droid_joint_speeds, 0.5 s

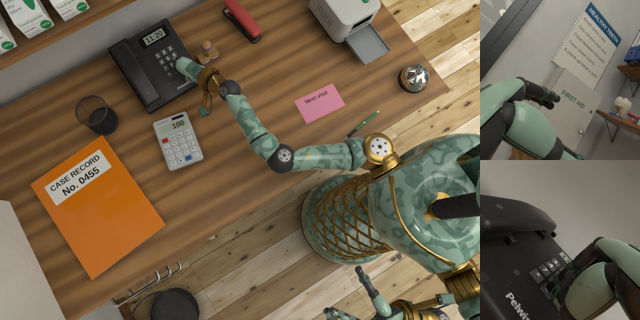R joints 95 20 -91 71 133 -29 -51, 373 -660 46, 20 -54 -82, 29 -76 58, 0, tips 18 37 68, 14 40 105, 5 36 63. L joints 144 52 74 136 14 40 7, 350 1 301, 22 -97 6, -89 -22 -39, 81, tips 13 10 103, 18 -89 104, 3 -89 105. Torso joints 432. Camera 469 -175 982, -12 -18 -98, -85 52 1

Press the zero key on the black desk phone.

[0.17, -0.12, -0.08, 0.17, -0.16, -0.08, 0.01, 1.00, 0.000, 0.000, 0.000, 0.000, 0.000, 0.000, 0.000, 0.000, 0.000, 0.01, 0.01, 0.00, 0.01, 0.00, 0.00, 0.00, 0.00, 0.000, 0.000, 0.000, 0.000, 0.000, 0.000, 0.000, 0.000, 0.000, 0.000]
